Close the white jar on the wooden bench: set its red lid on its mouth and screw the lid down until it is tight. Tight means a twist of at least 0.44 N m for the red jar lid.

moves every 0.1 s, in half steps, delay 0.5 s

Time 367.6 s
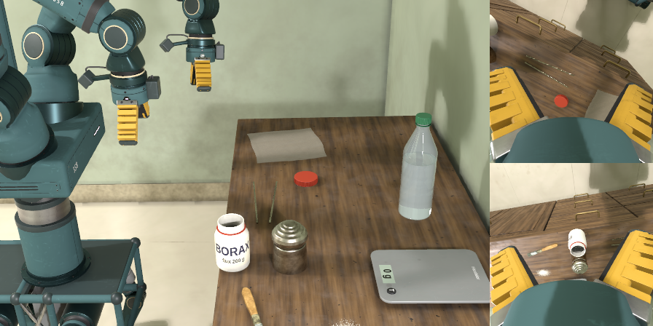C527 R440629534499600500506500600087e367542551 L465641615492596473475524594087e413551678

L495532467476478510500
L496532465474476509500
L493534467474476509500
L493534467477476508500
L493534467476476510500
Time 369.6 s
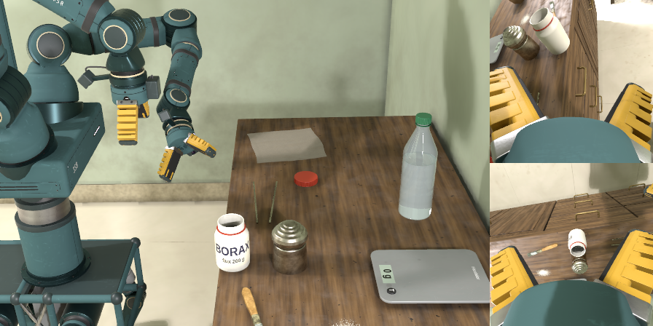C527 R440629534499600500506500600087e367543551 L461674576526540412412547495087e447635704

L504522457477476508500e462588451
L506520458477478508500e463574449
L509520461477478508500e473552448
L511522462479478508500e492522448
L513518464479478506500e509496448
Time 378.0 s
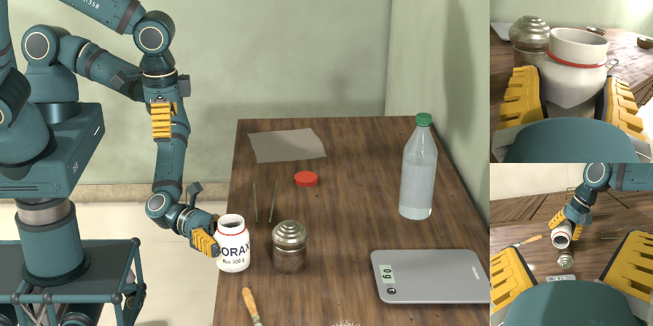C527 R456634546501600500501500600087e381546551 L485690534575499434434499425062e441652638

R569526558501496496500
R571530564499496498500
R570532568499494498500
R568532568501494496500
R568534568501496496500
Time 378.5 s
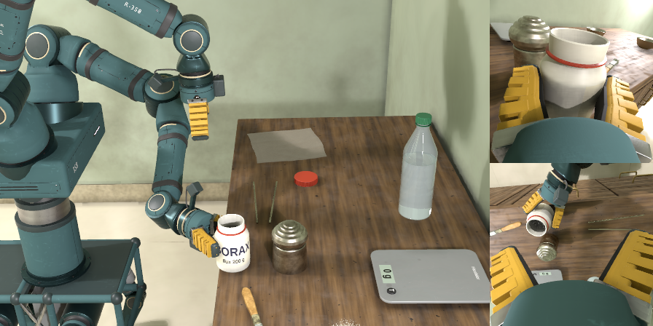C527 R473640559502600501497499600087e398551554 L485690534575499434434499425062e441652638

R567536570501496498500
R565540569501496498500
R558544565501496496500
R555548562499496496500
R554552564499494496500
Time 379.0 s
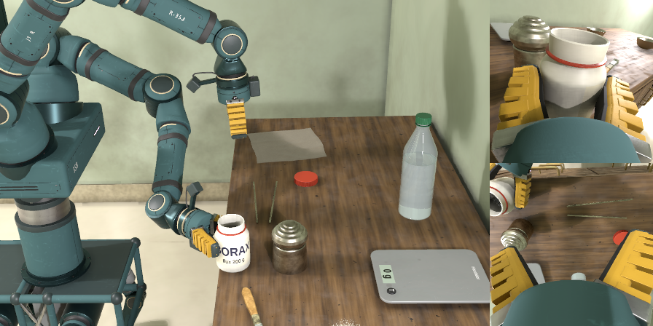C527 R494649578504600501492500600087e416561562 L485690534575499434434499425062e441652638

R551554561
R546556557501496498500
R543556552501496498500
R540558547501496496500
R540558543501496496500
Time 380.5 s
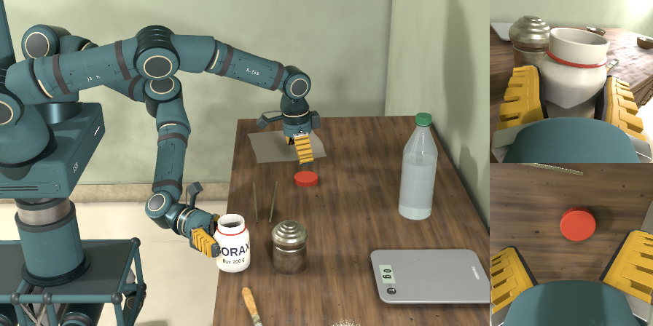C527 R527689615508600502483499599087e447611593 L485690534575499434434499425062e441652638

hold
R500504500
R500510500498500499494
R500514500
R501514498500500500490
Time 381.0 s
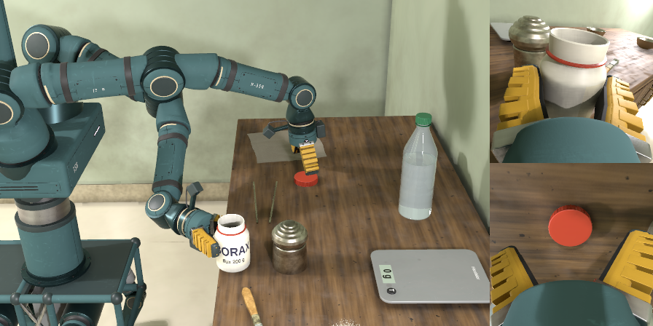C527 R530694618508600502483499599087e448621596 L485690534575499434434499425062e441652638

R501518496
R501522498500500500491
R500522500
R502520501501500498496
R500520500
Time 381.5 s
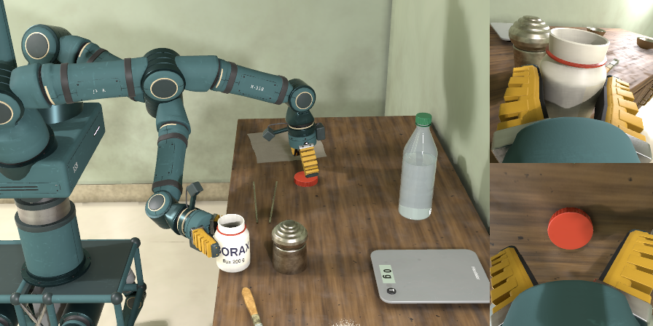C527 R530697618508600502483500599078e448623597 L485690534575499434434499425062e441652638

R500520500500500500497
R500514500
R500510500
R500506500
hold
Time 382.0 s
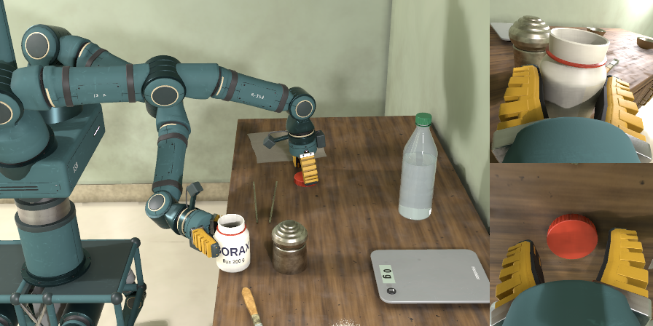C527 R530703617509600502483500599068e448627597 L485690534575499434434499425062e441652638

hold
hold
R500500500500500500493
hold
hold
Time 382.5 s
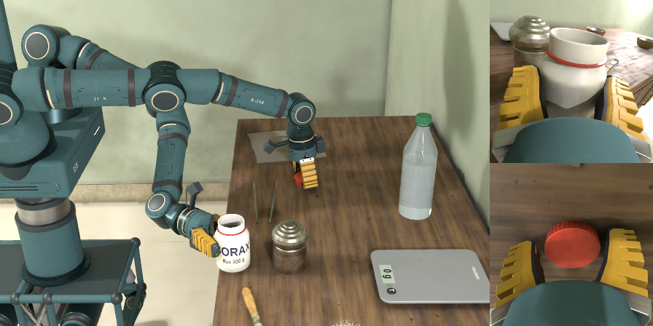C527 R530705617509600502483500599068e448630598 L485690534575499434434499425062e441652638

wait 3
R500500500500500500493
hold
R500502500
hold
R500502500500500500492
hold
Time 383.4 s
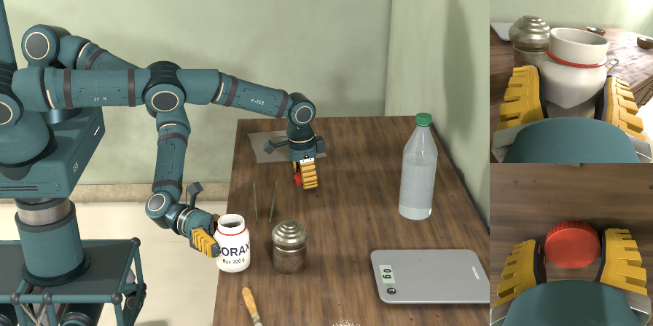C527 R530705617508600502483500599059e448630598 L485690534575499434434499425062e441652638

hold
hold
R500502500500500500490
hold
R500502500500500500490
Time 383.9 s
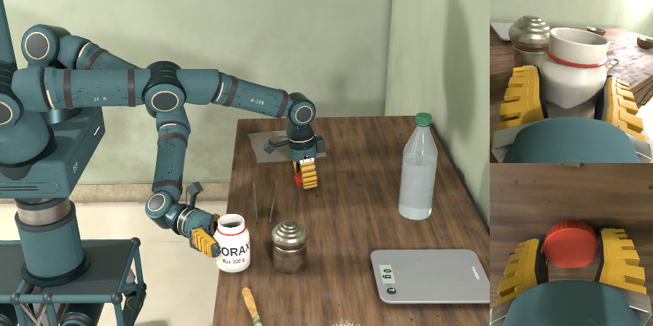C527 R530705617509600502483500599056e448630598 L485690534575499434434499425062e441652638

hold
hold
hold
hold
hold
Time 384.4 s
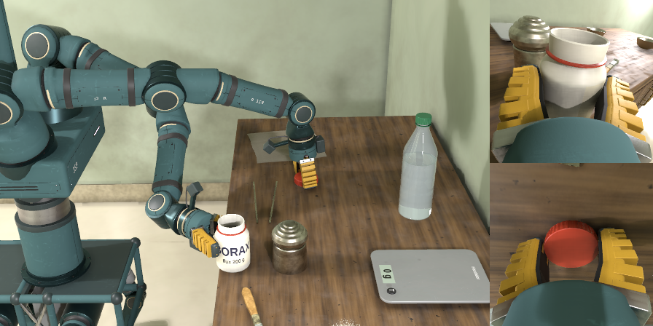C527 R530705617509600502483500599055e448630598 L485690534575499434434499425062e441652638

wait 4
R500496500500492500500
R498490501500486500500
R498480499500482500500
R498474499500480500500
R499470498500480500500
R497470497500480500500
R495466494500478500500
R495464494499476502500
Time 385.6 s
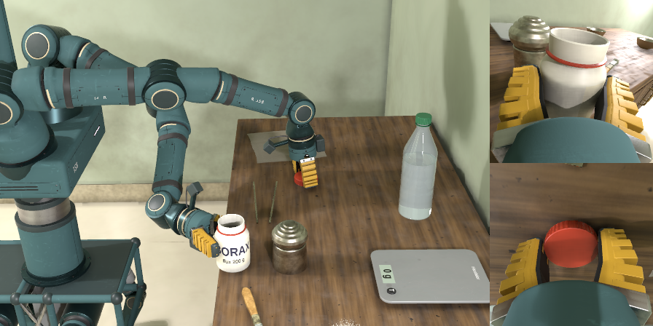C527 R529703617509600502475500597055e448627596 L485690534575499434434499425062e441652638

R493462494499474502500
R492462491500472500500
R491460487502472501500
R490462485502472501500
R487462480500470500500
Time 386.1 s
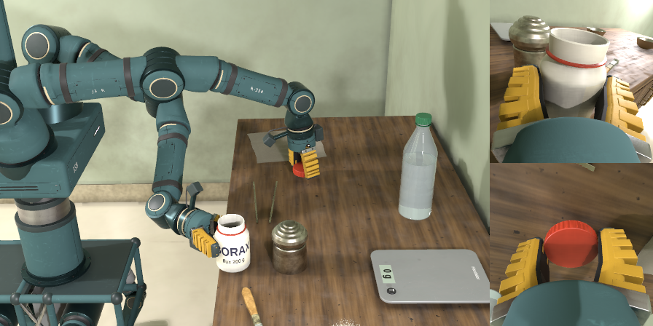C527 R529695616508600504458500591055e448618593 L485690534575499434434499425062e441652638

R484462477500470500500
R482462470499468502500
R481464465499466502500
R480466463500466500500
R479468458500466500500
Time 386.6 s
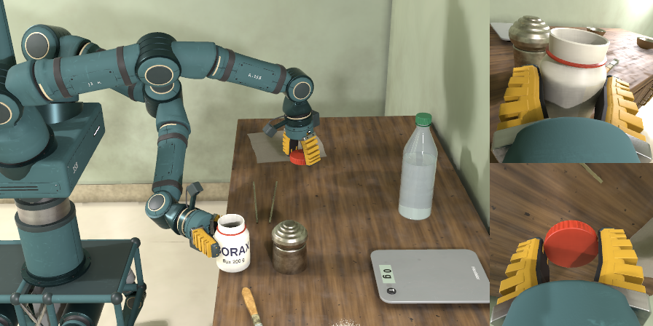C527 R527685613507600506436500577055e447607587 L485690534575499434434499425062e441652638

R478470454500466500500
R477472450499464502500
R476472447499462502500
R473474442500464500500
R472474440500464500500e475476443
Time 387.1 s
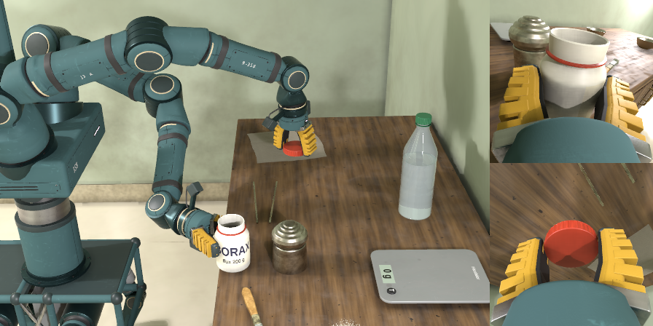C527 R521674603505600508414500551055e443596576 L485690534575499434434499425062e441652638

R470474437500462500500
R469474435499462502500
R465476435499462502500
R465478435502464501500
R466480432502464501500
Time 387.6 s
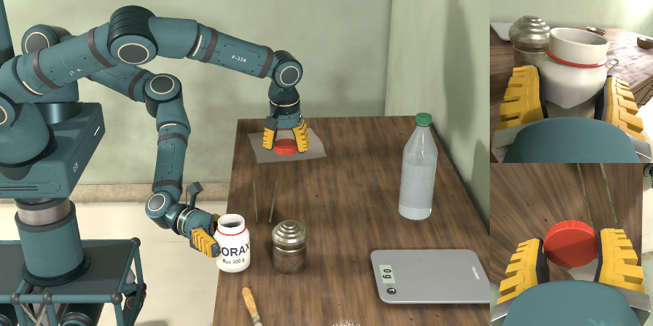C527 R516668590502600508403500523055e437589563 L485690534575499434434499425062e441652638

R469482435500464500500
R472486440499464502500
R471488442499464502500
R470492439500464500500
R471494443500466500500
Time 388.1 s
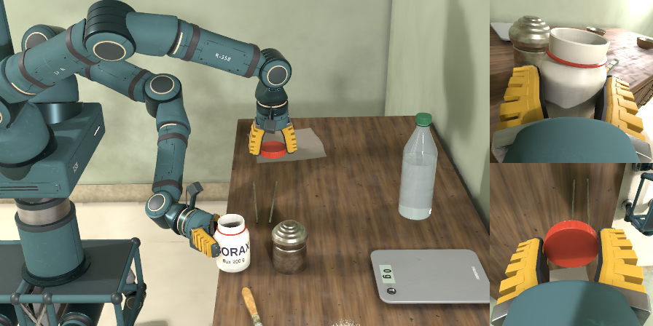C527 R507661573499600509401500488055e429583550 L485690534575499434434499425062e441652638

R472498446500468500500
R473502448500468500500
R475504449500468500500
R477508451500470500500
R479514456500470500500
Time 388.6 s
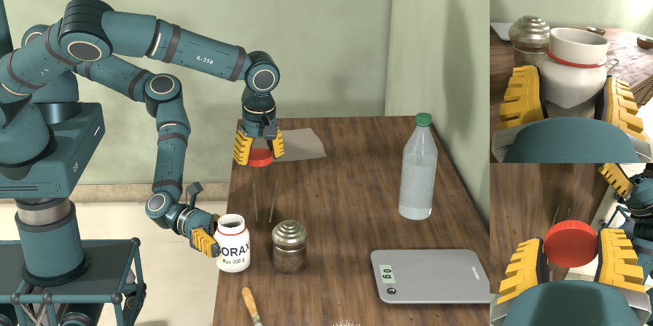C527 R499658556496600508410500456055e421580540 L485690534575499434434499425062e441652638

R480518461500472500500
R483520464500474500500
R486524469500474500500
R487528473500474500500
R488528478498476499500
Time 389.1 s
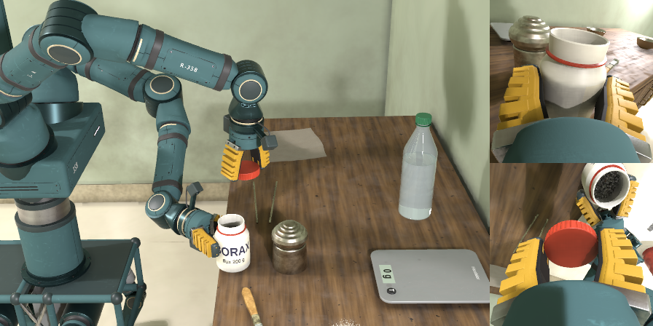C527 R493659543494600507426500432055e416580533 L485690534575499434434499425062e441652638

R487530480498478499500
R490528485500480500500
R492528485500482500500
R493524488500482500500
R493522490500484500500
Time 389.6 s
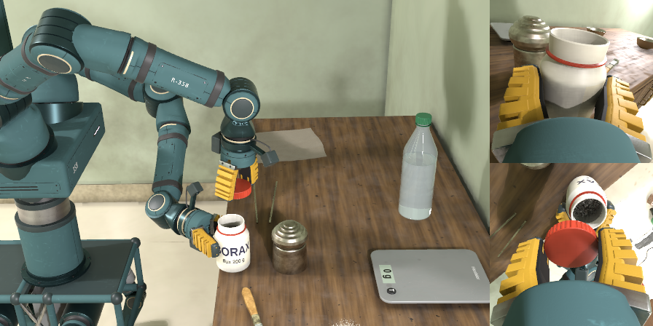C527 R489665535493600505445500416055e414582529 L485690534575499434434499425062e441652638

R494518492500490500500
R496516493
R499510496
hold
R500500500
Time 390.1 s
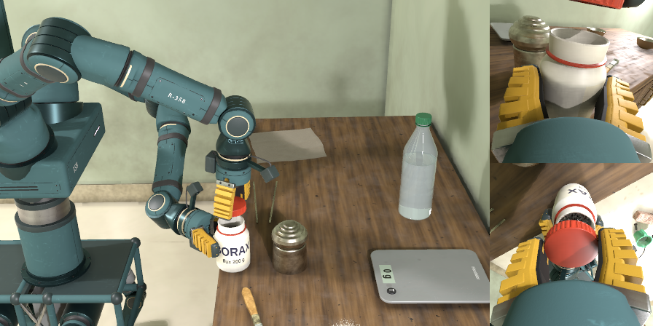C527 R486673531492600503462500407055e414586526 L485690534575499434434499425062e441652638

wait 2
R499502502
R501504502
R502506501
R502506501502500501500
R500506500
R500506500
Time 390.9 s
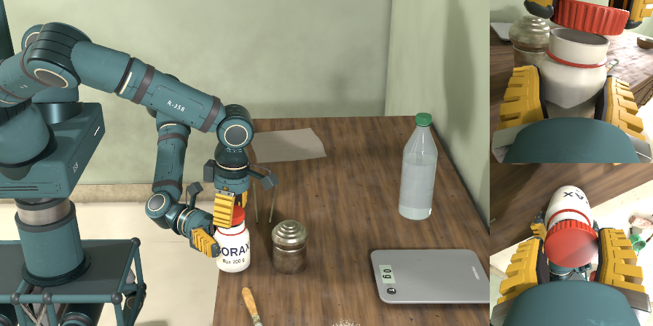C527 R486675530492600503464500407055e414587526 L485690534575499434434499425062e441652638

R500504500
R500504500
R500504500
R500506500
R502506501
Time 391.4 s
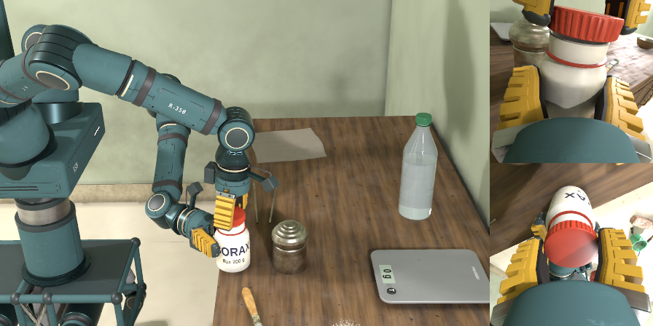C527 R486677530492600504464501407055e415588526 L485690534575499434434499425062e441652638

R500506500
R500504500
R500504500
R502504501
R502504501
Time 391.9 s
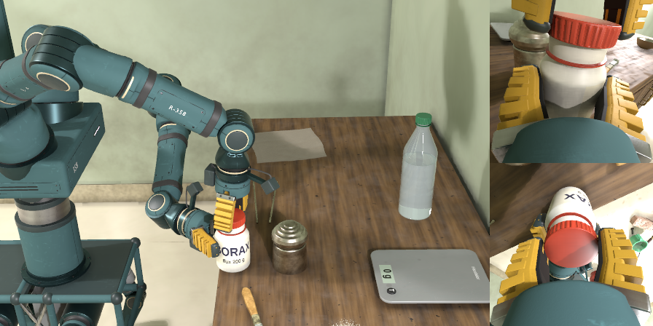C527 R486678530492600504464501407055e415589526 L485690534575499434434499425062e441652638

R500504500
R500506500
hold
R500506500
hold
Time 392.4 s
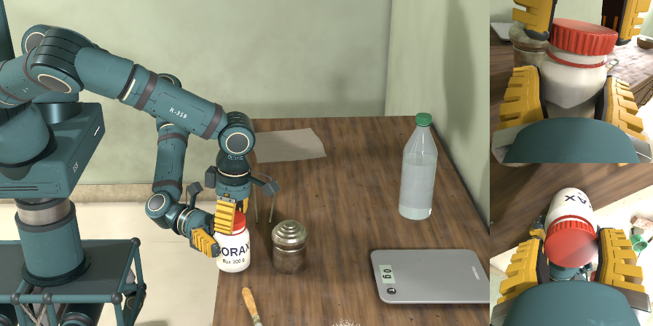C527 R486679531492600504464501407055e416589526 L485690534575499434434499425062e441652638

R500500500
hold
hold
hold
hold
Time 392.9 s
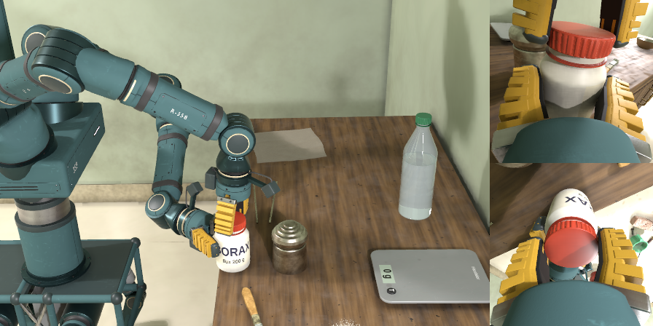C527 R486680531492600504464500407055e416590526 L485690534575499434434499425062e441652638

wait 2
R500502500500506500500
R500504500500514500500
R500506500500520500500
R500506500502526501500
R500504500502534501500
R498504499499538502500
R498504499499540502500
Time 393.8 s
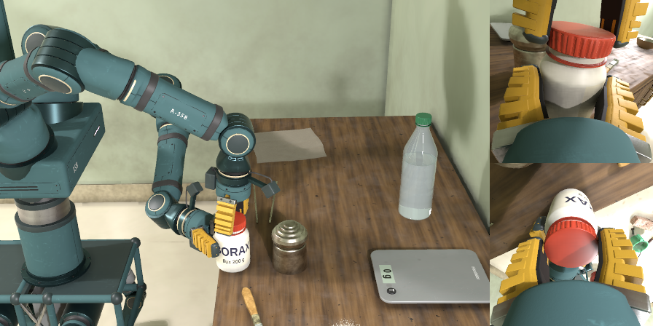C527 R486680530492600504460500409055e416589526 L485690534575499434434499425062e441652638

R498506499500542500500
R498504499500542500500
R500504500499540502500
R500506500499540502500
R498504499499542502500
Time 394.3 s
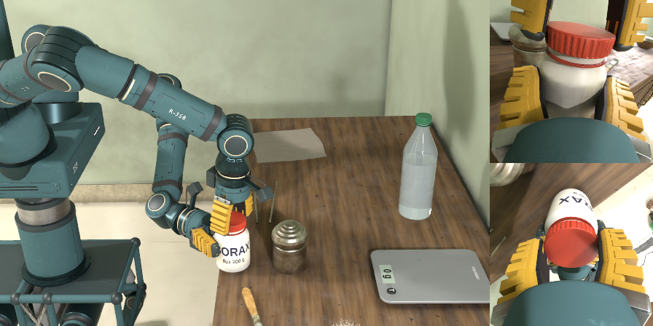C527 R486680530493600506437500422055e416588526 L485690534575499434434499425062e441652638

R498504499500542500500
R498506499500540500500
R498506499501542502500
R500504500501542502500
R500504500499540502500
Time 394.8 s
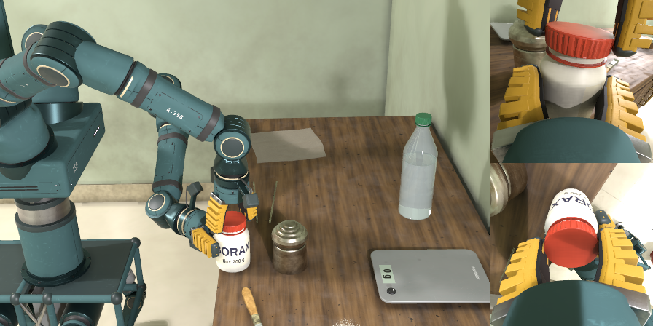C527 R486680530495600508413500450055e415586527 L485690534575499434434499425061e441652638

R498504499499540502500
R498504499500540500500
R498506499499540502500
R500506500499542502500
R500504500499542502500
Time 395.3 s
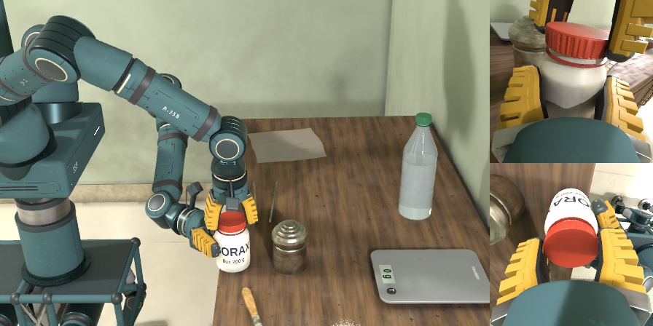C527 R485680529499600510401500489055e415584529 L485690534575499434434499425062e441652638

R498504499499542502500
R498504499499540502500
R498506499499540502500
R498504499499542502500
R498504499499542502500
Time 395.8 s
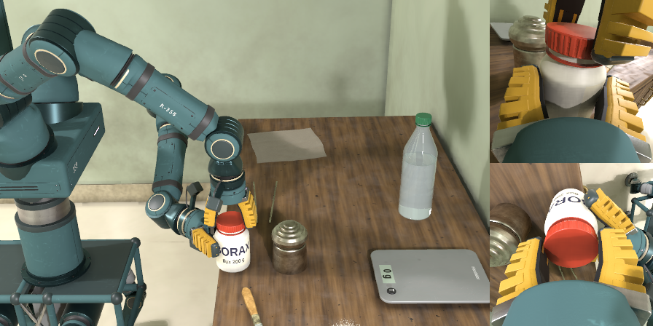C527 R485680529502600509402500522055e415581531 L485690534575499434434499425061e441652638

R500506500501542502500
R500506500501540502500
R498504499499540502500
R498504501500540500500
R498504501500540500500
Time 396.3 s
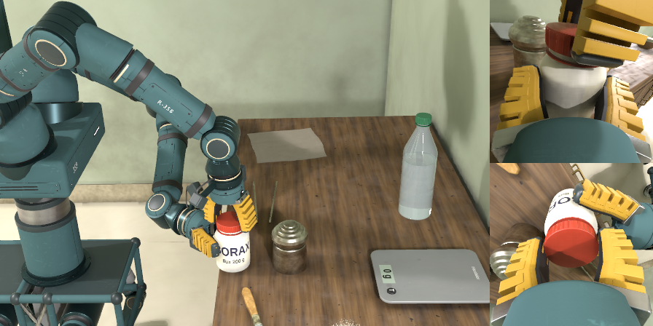C527 R484680529505600508417500556055e415579534 L485690534575499434434499425061e441652638

R500506500501542502500
R500506500501542502500
R500504500499540502500
R498504501500540500500
R499506502502540501500
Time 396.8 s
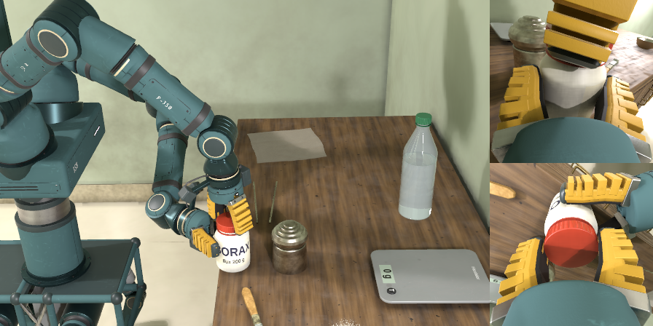C527 R484680530508600505446500584055e416576537 L485690534575499434434500425061e441652638

R500506500501540502500
R500504500501542502500
R499506502499542502500
R498506501500542500500
R499504502500540500500
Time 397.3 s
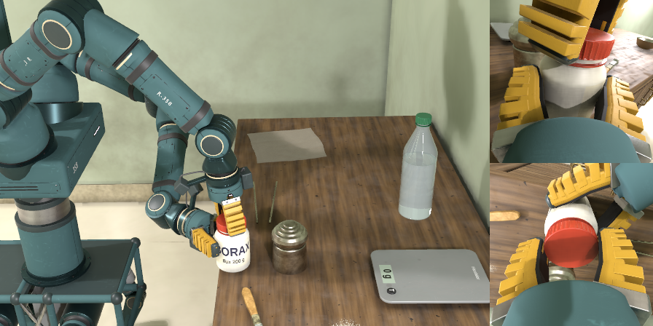C527 R484680530509600503480499598055e418574541 L485690534575499434434500425061e441652638

R500504500501540502500
R500506500501538502500
R500506500502526501500
hold
hold
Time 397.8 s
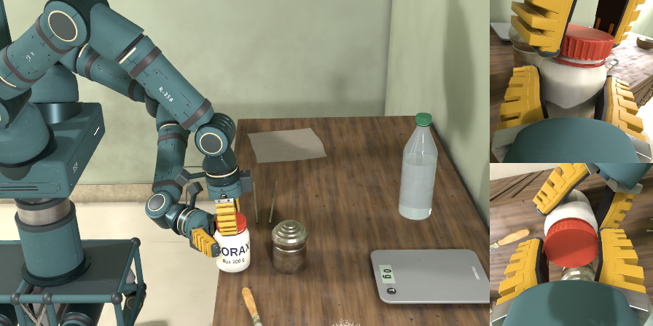C527 R483680531509600499513499599055e420573546 L485690534575499434434500425061e441652638

R500506500500502500500
R500504500500508500500
R500504500501516502500
R500504500501524502500
R500504500500532500500
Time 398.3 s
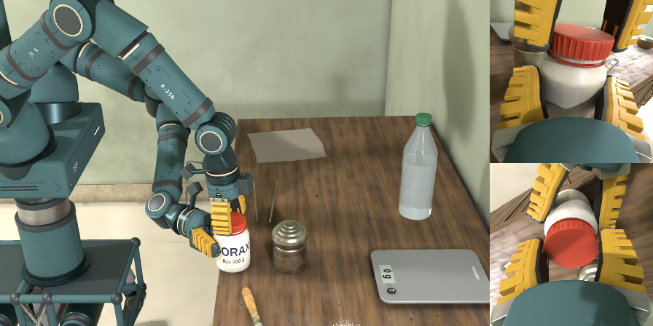C527 R483680531508600498535499594055e421573548 L485690534575499434434500425061e441652638

R500504500500536500500
R500504500500536500500
R500504500500534500500
R500504500500534500500
R500504500500536500500
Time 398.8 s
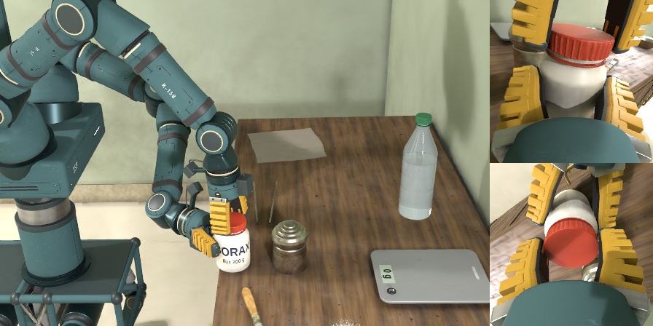C527 R484680531507600497547499588055e422572551 L485690534575499434434499425061e441652638

R500504500501536502500
R500502500501536502500
R500504500500536500500
R500504500500536500500
R500504500500536500500
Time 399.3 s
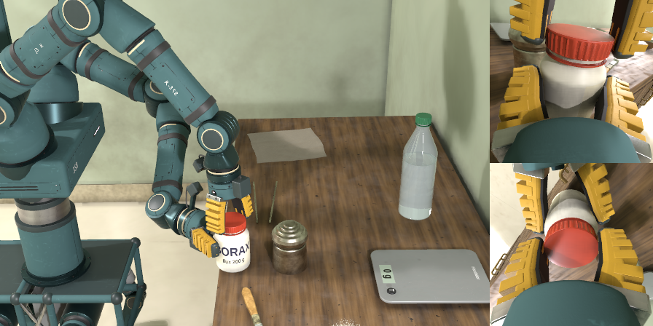C527 R484680532506600494575499566055e424572556 L485690534575499434434499425061e441652638

R500504500500536500500
R500504500500536500500
R500504500499536502500
R500502500499536502500
R500504500500536500500
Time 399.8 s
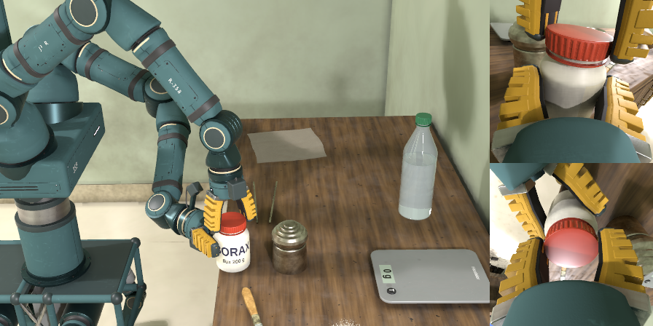C527 R484680532504600493591500542055e427573560 L485690534575499434434499425061e441652638

R500504500500536500500
R500504500500534500500
R500504500502534501500
R499504502501528502500
R499504502499520502500
